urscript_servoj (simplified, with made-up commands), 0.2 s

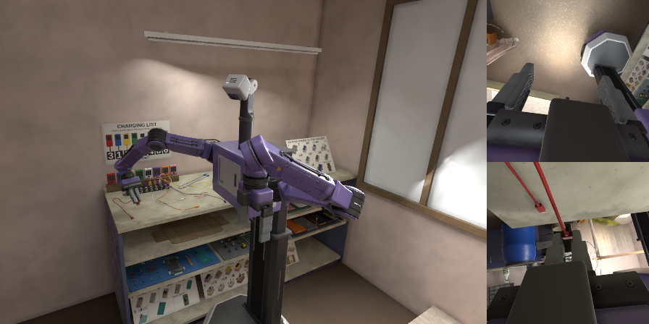R joints 110 10 -47 79 101 -117 49, 436 -429 83, -14 67 -73, -98 -18 2, 15. L joints 70 105 144 116 36 165 124, 308 463 349, 0 0 -100, 0 -100 0, 94. Torso joints 753. Base. Camera 704 1031 753, -51 -81 -30, -85 52 4
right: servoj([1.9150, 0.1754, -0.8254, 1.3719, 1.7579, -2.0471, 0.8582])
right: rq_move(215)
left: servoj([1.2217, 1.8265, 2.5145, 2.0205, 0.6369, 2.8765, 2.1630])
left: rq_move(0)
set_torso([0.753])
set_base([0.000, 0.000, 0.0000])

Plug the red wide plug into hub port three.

right: servoj([2.0489, -0.0094, -1.0678, 1.5466, 1.6802, -1.9822, 0.7918])
right: rq_move(255)
left: servoj([1.2314, 1.8291, 2.5053, 2.0216, 0.6411, 2.8726, 2.1646])
set_base([0.000, 0.000, 0.0005])
